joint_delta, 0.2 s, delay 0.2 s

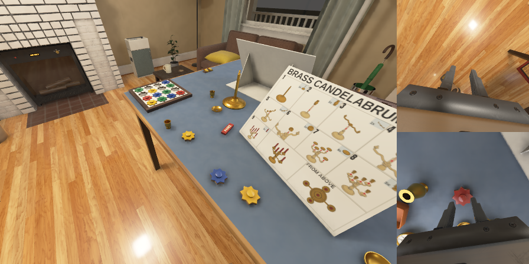R joints 114 91 -126 58 96 -79 -12, 294 -690 57, 0 0 -100, 36 93 0, 37. L joints 88 77 -90 61 -89 88 41, 407 607 101, 0 0 -100, 84 -55 0, 34. Torso joints 369. Base. Camera 122 -15 449, 73 -13 -67, -18 -98 0

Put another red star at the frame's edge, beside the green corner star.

R494498495497508510498500 B500500500
